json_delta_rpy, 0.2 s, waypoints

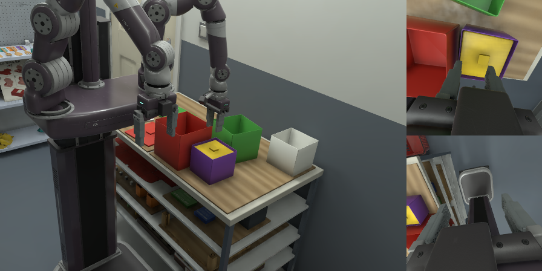R 349 -20 1138, 0 0 -100, 0 -100 0, 94. L 176 390 987, 1 1 -100, 100 -5 1, 43. Base. Camera 1075 -558 1619, -63 63 -46, 67 74 9

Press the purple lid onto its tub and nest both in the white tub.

{"right": {"position": {"x": 0.4, "y": 0.5, "z": 0.1}, "rotation": {"roll": -0.1, "pitch": 0.0, "yaw": 0.0}}, "left": {"position": {"x": -40.4, "y": 23.3, "z": 12.2}, "rotation": {"roll": -0.1, "pitch": 0.5, "yaw": 0.2}, "grip": 0.51}, "base": {"forward": 0.1, "left": 0.0, "turn_left": 0.0}}
